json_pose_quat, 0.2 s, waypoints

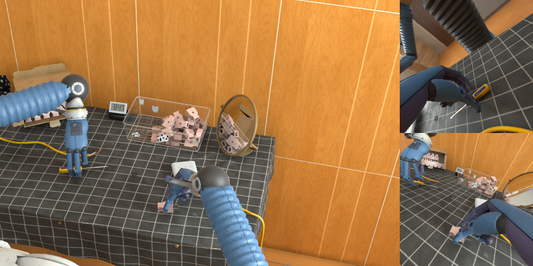R 700 -283 642, -10 49 -87, 98 19 0, 13, tips 15 19 145, 15 61 142, 6 33 83, -8 23 71. L 781 24 634, 2 1 -100, 93 37 2, 36, tips 15 -16 145, 24 -67 142, 6 -66 142, -9 -32 71. Camera -521 -616 1936, 76 15 -64, 22 -97 3
{"right": {"position": [0.700, -0.283, 0.642], "rotation": [0.200, -0.616, -0.744, -0.164], "gripper": 0.013, "thumb": [0.015, 0.019, 0.145], "index": [0.015, 0.061, 0.142], "middle": [0.006, 0.033, 0.083], "ring": [-0.008, 0.023, 0.071]}, "left": {"position": [0.781, 0.024, 0.634], "rotation": [0.005, 0.559, 0.829, 0.011], "gripper": 0.036, "thumb": [0.015, -0.016, 0.145], "index": [0.024, -0.067, 0.142], "middle": [0.006, -0.066, 0.142], "ring": [-0.009, -0.032, 0.071]}}

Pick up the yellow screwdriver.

{"right": {"rotation": [0.199, -0.618, -0.743, -0.161], "gripper": 0.017, "thumb": [0.012, 0.015, 0.143], "index": [0.015, 0.062, 0.142], "middle": [0.007, 0.035, 0.081], "ring": [-0.009, 0.024, 0.070]}, "left": {"position": [0.780, 0.024, 0.626], "rotation": [0.005, 0.560, 0.829, 0.012], "middle": [0.006, -0.067, 0.142]}}
